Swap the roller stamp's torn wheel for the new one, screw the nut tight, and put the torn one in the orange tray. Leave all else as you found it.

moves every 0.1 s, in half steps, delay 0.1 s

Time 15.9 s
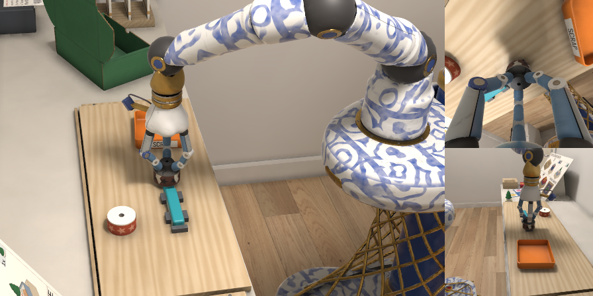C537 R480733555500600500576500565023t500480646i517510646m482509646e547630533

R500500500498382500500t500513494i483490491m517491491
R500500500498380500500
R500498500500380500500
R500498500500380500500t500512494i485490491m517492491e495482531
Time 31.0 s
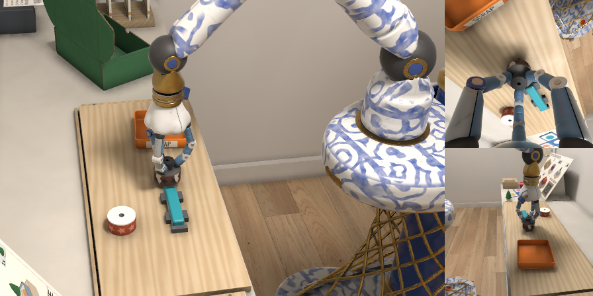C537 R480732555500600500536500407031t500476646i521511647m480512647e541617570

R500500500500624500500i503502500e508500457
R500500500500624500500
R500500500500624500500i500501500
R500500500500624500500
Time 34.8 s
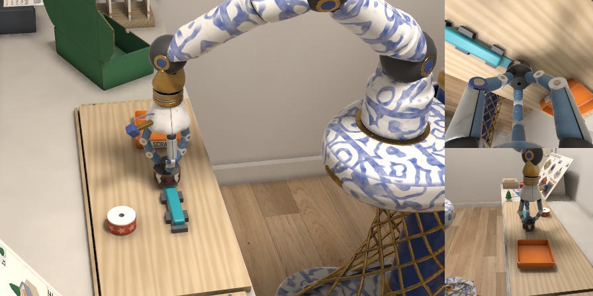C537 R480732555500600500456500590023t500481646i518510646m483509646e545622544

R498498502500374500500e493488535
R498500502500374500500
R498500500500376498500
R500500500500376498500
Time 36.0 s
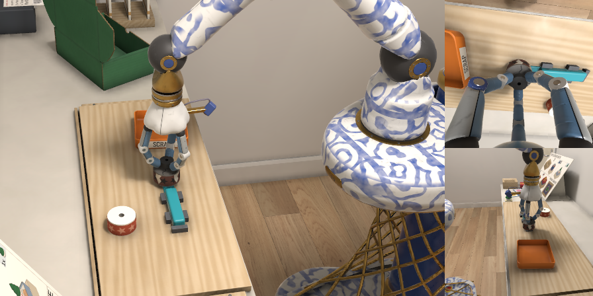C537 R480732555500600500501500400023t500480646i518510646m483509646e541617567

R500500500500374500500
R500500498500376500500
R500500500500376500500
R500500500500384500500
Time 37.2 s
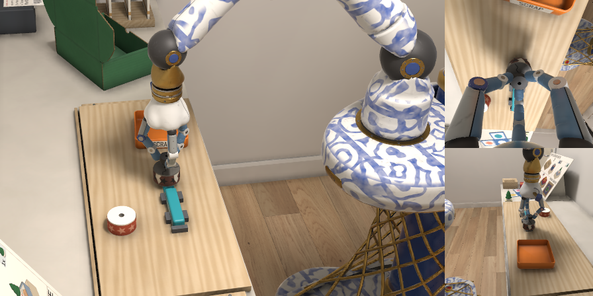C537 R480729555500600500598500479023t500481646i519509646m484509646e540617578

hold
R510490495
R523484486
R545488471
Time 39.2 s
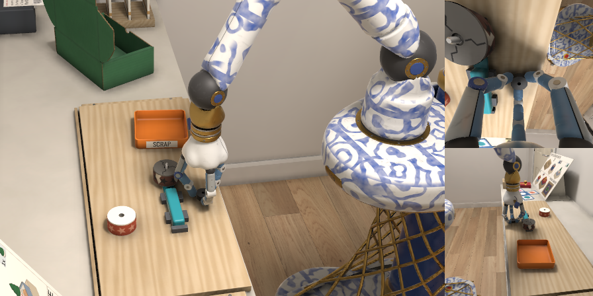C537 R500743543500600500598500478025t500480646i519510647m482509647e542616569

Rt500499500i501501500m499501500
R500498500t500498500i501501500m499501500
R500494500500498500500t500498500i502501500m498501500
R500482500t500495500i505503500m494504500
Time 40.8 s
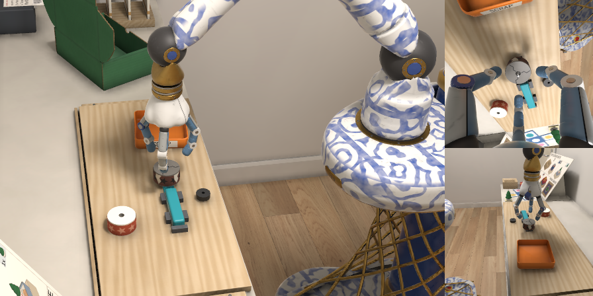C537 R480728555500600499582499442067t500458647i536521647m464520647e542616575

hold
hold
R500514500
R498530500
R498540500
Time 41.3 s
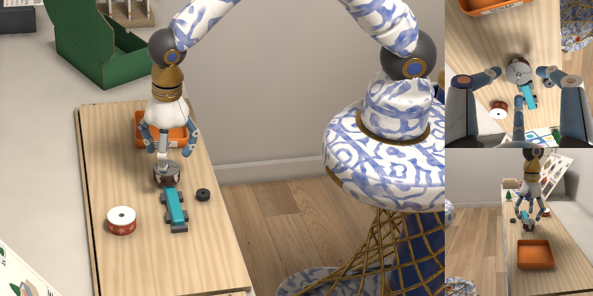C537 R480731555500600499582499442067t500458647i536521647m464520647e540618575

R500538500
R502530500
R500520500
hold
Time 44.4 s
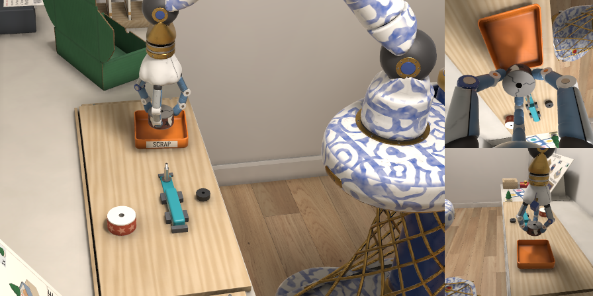C537 R474723591500600499581499442050t500467646i528516646m472517646e542617592

R493520545
R496514519
R499506508
R500500502m516489494
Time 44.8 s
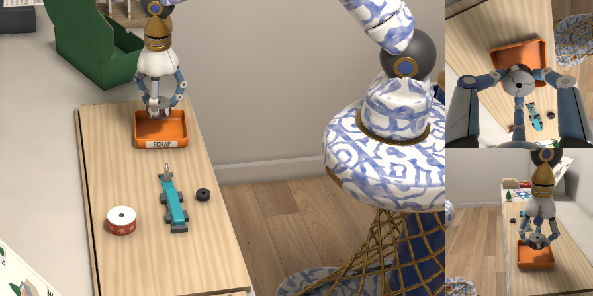C537 R472726600500600499581499442050t500467646i528516646m472517646e540620595

hold
R500500498
hold
hold
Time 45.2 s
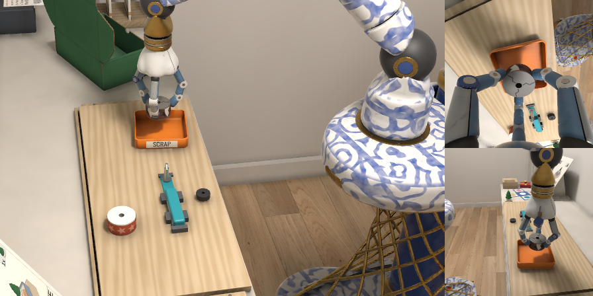C537 R472727600500600499581500442050t500467646i528516646m471516646e540620595

hold
R501512506
R499528510
R499542510
R500548504
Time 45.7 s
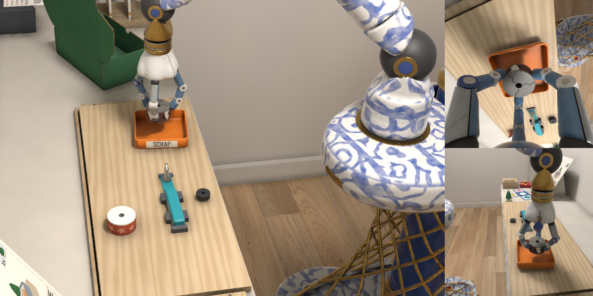C537 R472732601500600499581499442050t500467646i528516646m471516646e538622596

R500542500
R500530500
R500516500
R502510500
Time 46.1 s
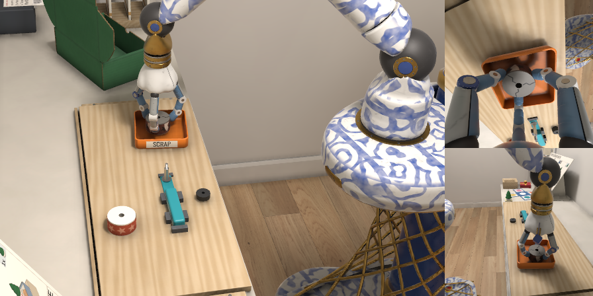C537 R472739601500600499581499442050t500467646i528516646m471516646e535626597

hold
R500502500t500513496i484490494m517490494
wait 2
Rt500510497i488492496m513493496
R500500500t500503499i496497499m505497499
Rt500499500i500501500m499500500
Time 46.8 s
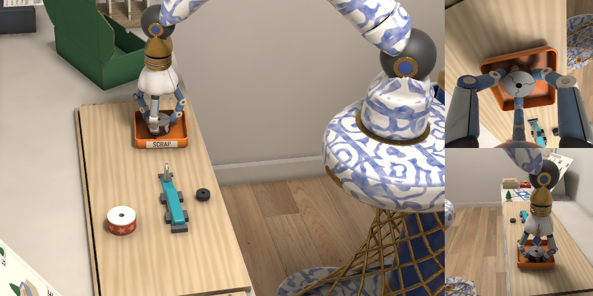C537 R472739601500600499581500442053t500465646i530517647m470517647e535626597

Rt500499500i501501500m499500500
R500498500t500498500i501501500m498501500
R500494500t500498500i502501500m498501500
R500480500t500495500i504502500m496502500
R500462498t500496500i504502500
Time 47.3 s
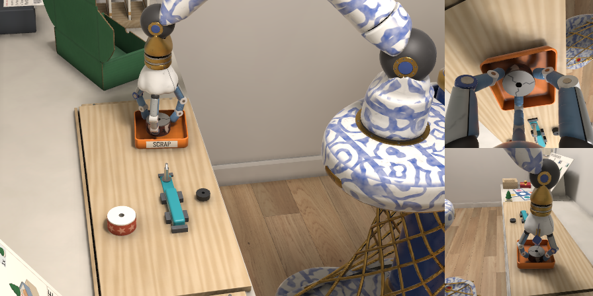C537 R472736601500600499581500442060t500462646i532519647m467519647e536625597

R498440484
R495432466t500498500i502502500m498502500
R490450437t500497500i503502500m497502500
R485478411
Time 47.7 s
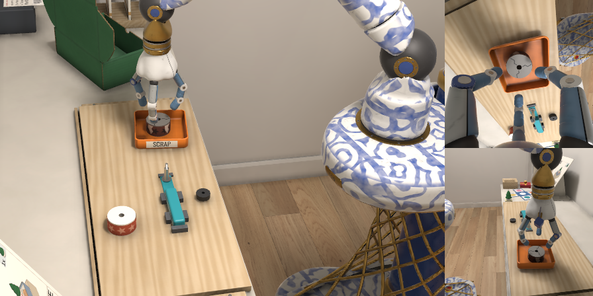C537 R471726595500600499581500441065t500459646i535520647m465520647e540620593

R484496397
R483500395
R483500395
R483500395
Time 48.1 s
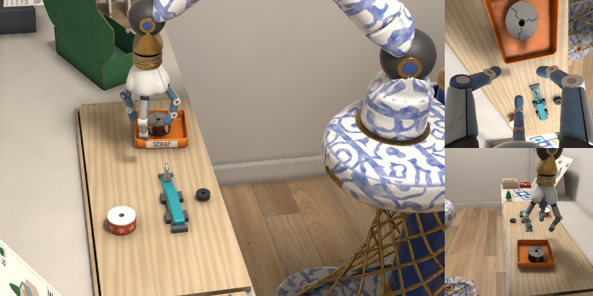C537 R468725573500600500581500442069t500458646i537521647m463521647e537621583

R483500395
R483498395
R483500395
R483500395
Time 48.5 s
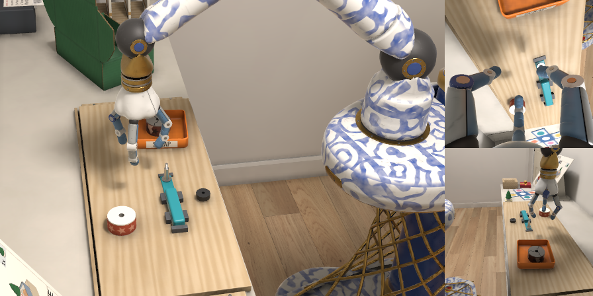C537 R464725548501600500581499442069t500458646i537521647m463521647e533625572

R484500397
R484500397
R486502401500500502500
R487508409
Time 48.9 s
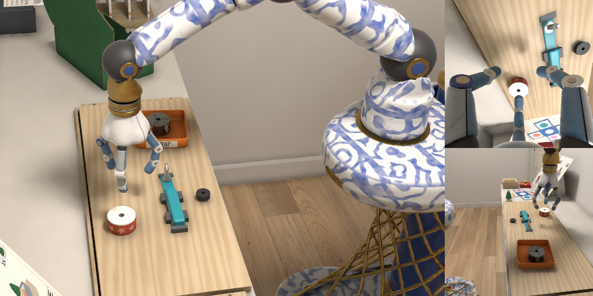C537 R461725530500600500581500442069t500458646i537521647m463521647e530633561

R491516435
R494522462
R496516484
hold
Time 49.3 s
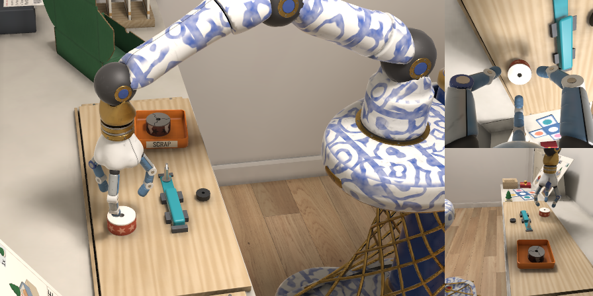C537 R460729520500600500581500442069t500458646i537521647m463521647e528640555

hold
hold
hold
R502514496
R503530494
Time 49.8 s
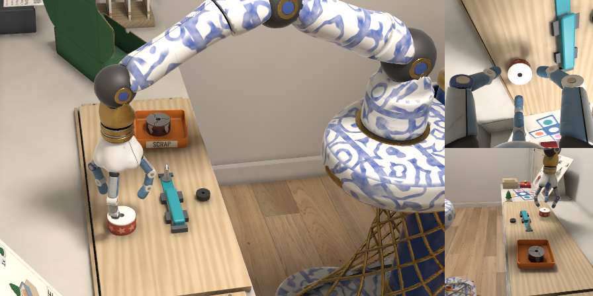C537 R460729520500600500581500442069t500458646i537521647m463521647e528640555

R503542494
R502542496
R502532498
R500520500
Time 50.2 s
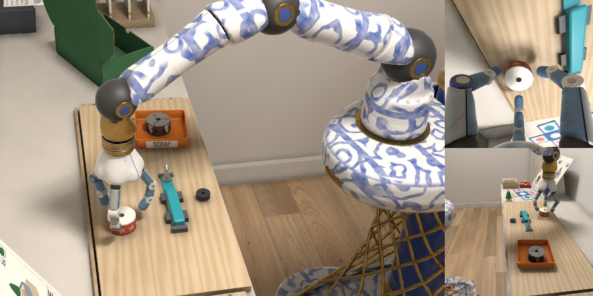C537 R460737519500600500581500442069t500458646i537521647m463521647e527644554

hold
hold
R500500500
Rt500504500i496497500m505497500
hold
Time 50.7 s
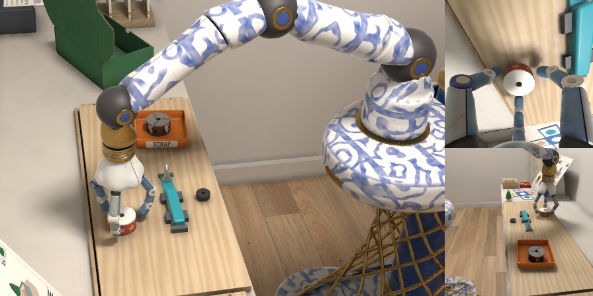C537 R460739519500600500581500442068t500458646i537521647m463521647e526644554

Rt500504500i496497500
Rt500504500i496498500m505497500
Rt500504500i495498500m505497500
Rt500504500i495498500m505497500
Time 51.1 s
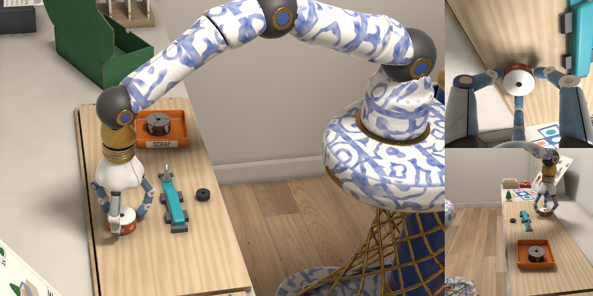C537 R460739519500600500581500442056t500463646i532518647m469518647e526644554

Rt500504500i496498500m505497500
Rt500501500i497498499m503498499
Rt500506498i491495497m510494496
Rt500511496i484491494m516491493
Rt500514496i483490493m517491493
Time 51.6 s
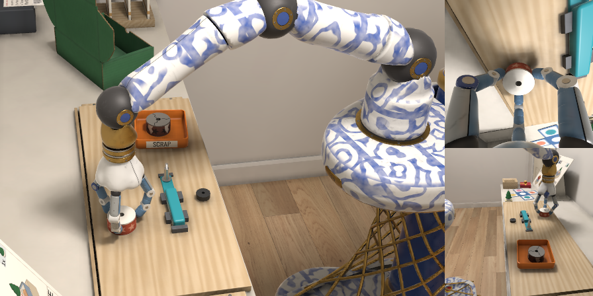C537 R460739519500600500581500442050t500466646i529516646m472516646e526644554

hold
Ri483491494
Rt500512496m516491494
hold
R500488500
R500468500
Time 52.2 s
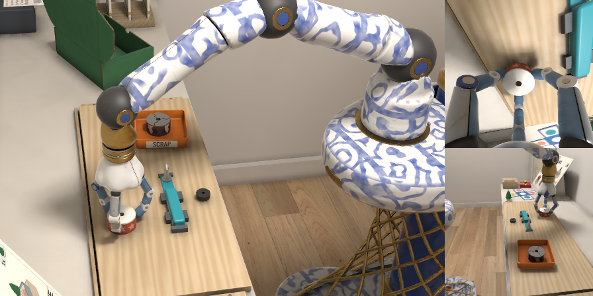C537 R460739519500600500581500442049t500466646i529517646m473516646e526644554

R505444506
R510422517
R522424540e531432525
R537450571e538424538
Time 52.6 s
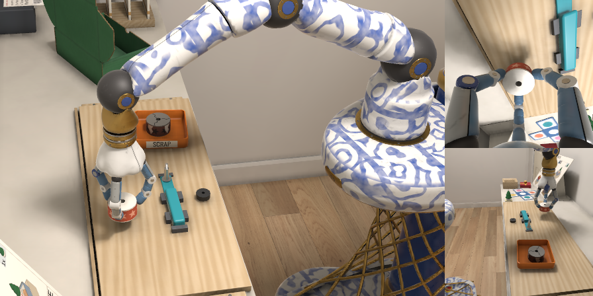C537 R462725523499600500581500442049t500466646i529517646m473516646e531634557

R550478591
R554494599
R554500597
R552502593
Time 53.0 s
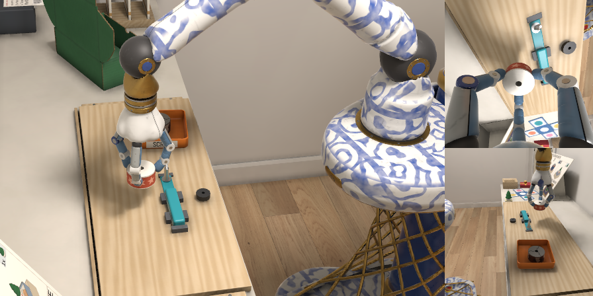C537 R473722542499600499581500442049t500466646i529517646m473516646e539620568

R544506578
R532514555
R517514530
R505508514
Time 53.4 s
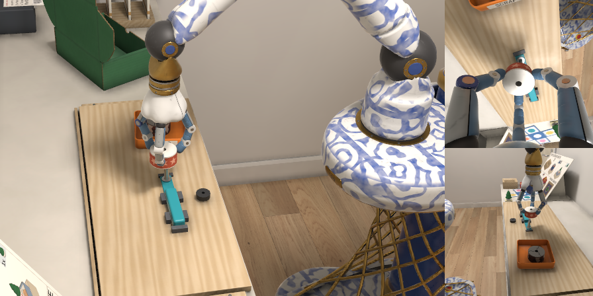C537 R479724554499600499581500442049t500466646i529517646m473516646e543615574

R500502504
R500500500
hold
hold
R500502500
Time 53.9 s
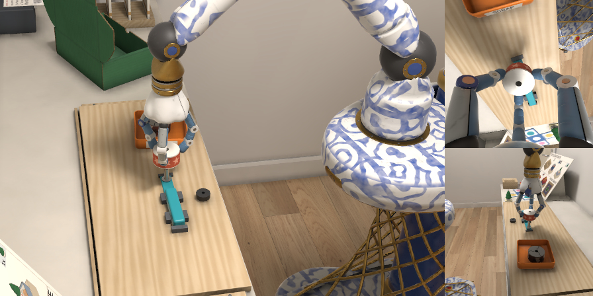C537 R480725555500600500581500442049t500466646i529517646m473516646e543615574

R500508500
R500510500
R500512500
R500512500
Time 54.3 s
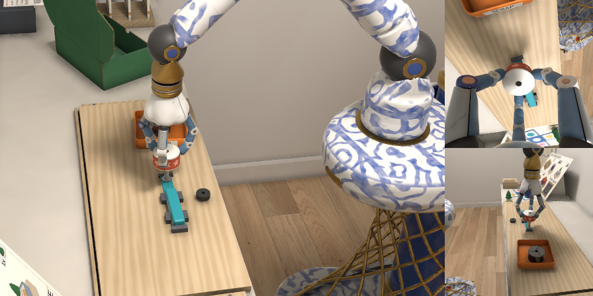C537 R480727555500600500581500442049t500466646i529517646m473516646e542616574

R502512500
R502510500
R500510500
R500510500i484490494
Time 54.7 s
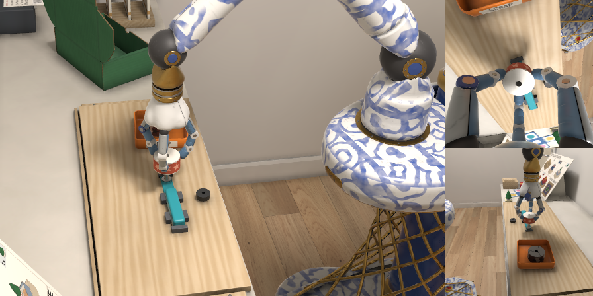C537 R480730555500600500581500442049t500466646i529517646m473516646e541617574

R500512500
R500512500
R500512500
R500510500
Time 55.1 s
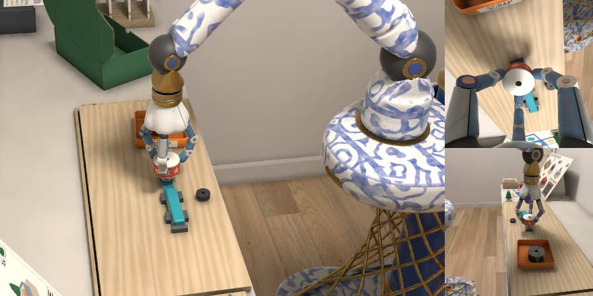C537 R480732555500600500581500441049t500466646i529516646m473516646e540618574

R500510500
R500512500
R500512500
R500512500
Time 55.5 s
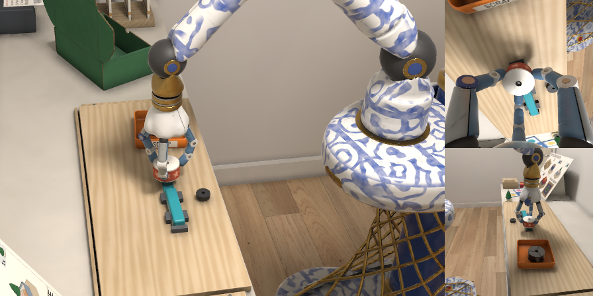C537 R480735555500600500581500441049t500466646i529516646m473516646e539619573

R500510500
R500510500
R500510500
hold
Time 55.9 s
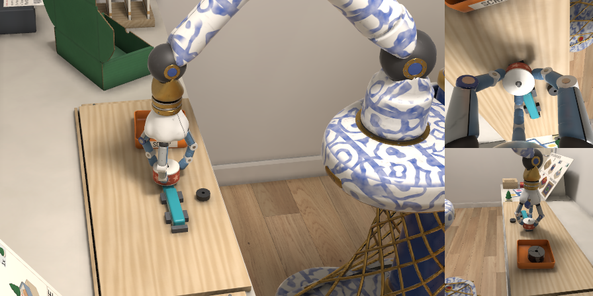C537 R480737555500600500581500442049t500466646i529516646m473516646e538620573

R500502500
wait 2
Rt500506499i491495498m508495498
R500498500t500500501i499500500m501500500
Rt500499500i501500500m499500500
Rt500499500i501501500m499501500
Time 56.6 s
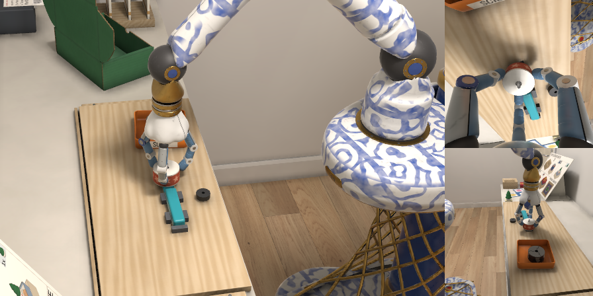C537 R480737555500600500581500442053t500464647i530517647m471516647e538620573

R500498500t500498499i502501499m499501499
R500496500t500498500i502501500m498501500
R500482500t500497500i503502500m497502500
R502468500500498500500t500498500m495503500
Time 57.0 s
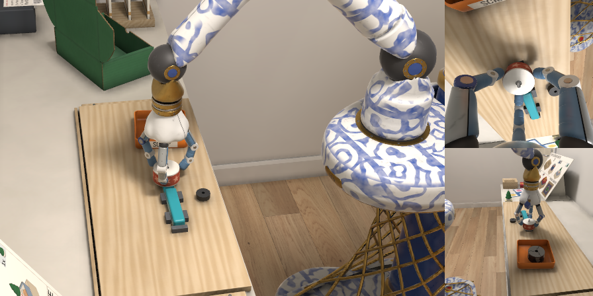C537 R480736555500600500581500442056t500463646i532518646m470517646e538620573

R515458492500494500500
R532458483500490500500t500502500i497499500m503498500
R553470468500484500500t500508500i492496500m508495500
R570488459500480498500t500501500i498499500m501499500
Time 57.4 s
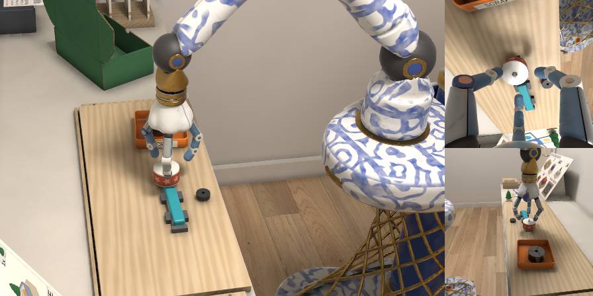C537 R486728551499600500585501447055t500464646i531518646m470517646e545613573

R572504456500480498500t500505499i493496498m506497498
R564514461500482498500t500503500i497498500m503498500
R542520474500486498500
R521524486500490498500t500503501i498499501m502499501
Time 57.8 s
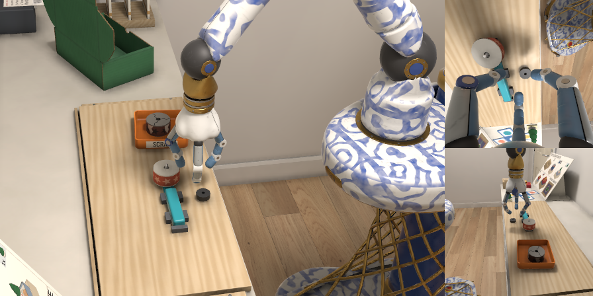C537 R499730544500600500591500459045t500468646i526515646m474515646e550610570

R508516495t500501500i501500500m500501500
R504508500t500505499i493496498m507496498
Rt500502500i499499500m501499500
Rt500503499i496498499m504498499
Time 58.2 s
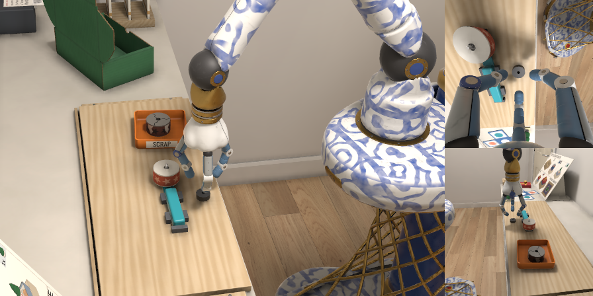C537 R500732543500600500592500461038t500472646i523513646m477513646e549611570

Rt500508498i491495497m509495497
Rt500500501i502501501m498501501
hold
hold
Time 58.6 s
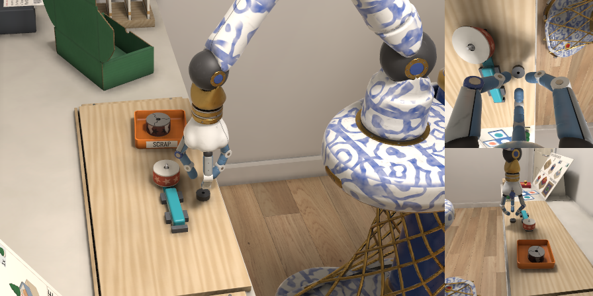C537 R500732543500600500592500461031t500475646i520512645m480512645e549611570

R500516500
R498532500t500499500
R498540500
R500540500
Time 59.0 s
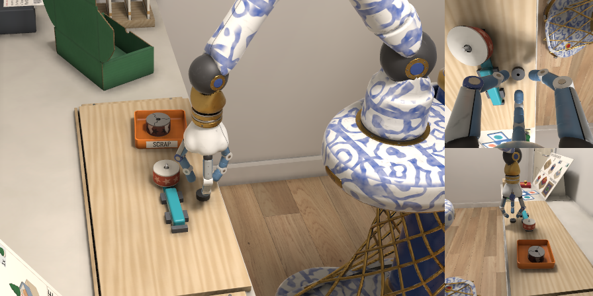C537 R499738543501600500592499460040t500472647i524514647m476514647e546613569

R502532498
R500520498
R500510500
hold
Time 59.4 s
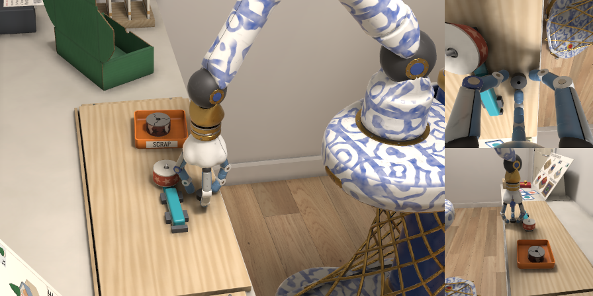C537 R499742543500600500592499461040t500472647i524514647m476514647e543616568

hold
R500498500t500503500i498499500m502499500
Rt500505500i496498500m504498500
Rt500505500
Rt500505500i496498500m504497500
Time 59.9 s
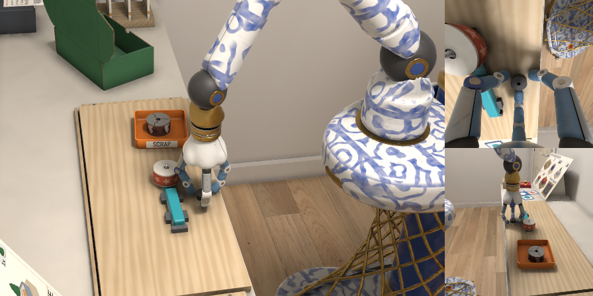C537 R500743543500600500592500461034t500476647i522513647m478513647e543616568

Rt500505500i496497500m504497500
Rt500505500i496497500m504497500
Rt500501500i495497500m501500500
Rt500505498i494497497m506497497
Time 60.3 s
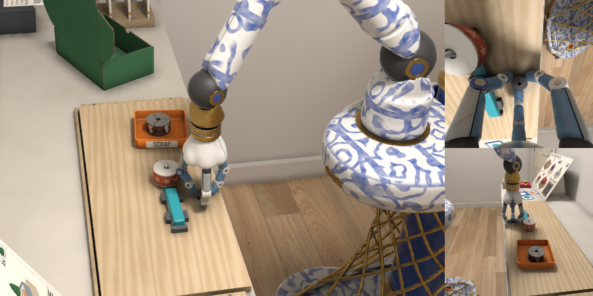C537 R500743543500600500592500461026t500480647i519511647m481511647e543616568

Rt500510495i488493493m512493493
Rt500512494i486492492m515492492
hold
Rm514492493
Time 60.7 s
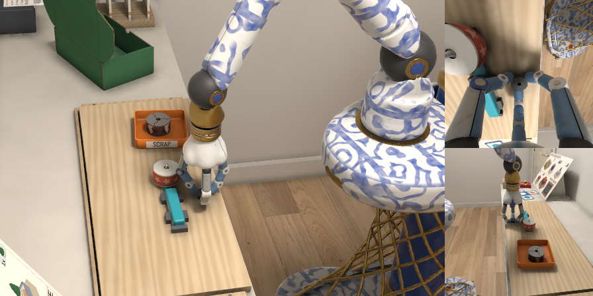C537 R500743543500600500592500461024t500481646i517510646m482510646e543616568

Rt500511495
Ri486491493m515492493
hold
R500496500t500512494i485491492m516491492
R500480500
R500458500
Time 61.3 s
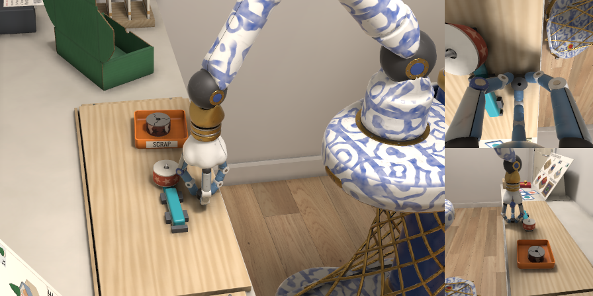C537 R500740543500600500592500460023t500481646i517510646m482510646e544615568

R500432502
R492412505e547460511
R470416519
R445436534
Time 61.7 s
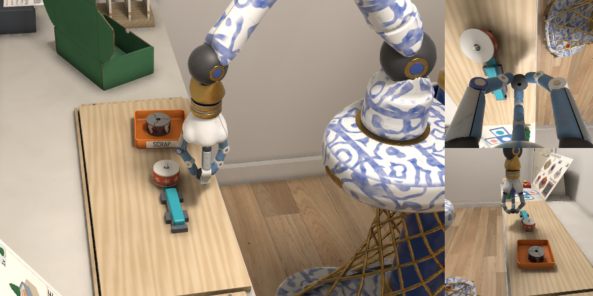C537 R497725544500600500592500461023t500481646i517511646m482510646e552608571

R427468550
R423492552500500500500
R436502543
R455502529
